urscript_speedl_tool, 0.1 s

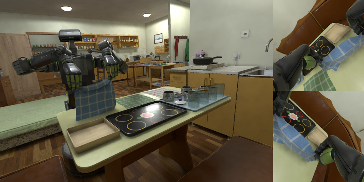R -333 143 777, 0 100 -1, 66 -1 -75, 0, tips 15 32 124, 21 47 124, 5 47 126, -13 47 121, -27 49 109. L -172 114 885, 0 100 1, -43 0 90, 0, tips 15 -44 125, 23 -53 127, 3 -48 126, -12 -46 122, -28 -49 110. Base. Camera 328, -2 23 97, 100 7 0

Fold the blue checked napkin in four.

speedl(in_tool([0.013, -0.073, 0.041, 0.00, 0.00, 0.00]), a=5) # right
rq_move(255) # right
set_thumb([0.000, 0.000, 0.000]) # right
set_index([0.000, 0.000, 0.000]) # right
set_middle([0.000, 0.000, 0.000]) # right
set_ring([0.000, 0.000, 0.000]) # right
set_little([0.000, 0.000, 0.000]) # right
speedl(in_tool([0.005, 0.073, 0.041, 0.00, 0.00, 0.00]), a=5) # left
rq_move(255) # left
set_thumb([0.000, 0.000, 0.000]) # left
set_index([0.000, 0.000, 0.000]) # left
set_middle([0.000, 0.000, 0.000]) # left
set_ring([0.000, 0.000, 0.000]) # left
set_little([0.000, 0.000, 0.000]) # left
set_base([0.000, 0.000, 0.00])
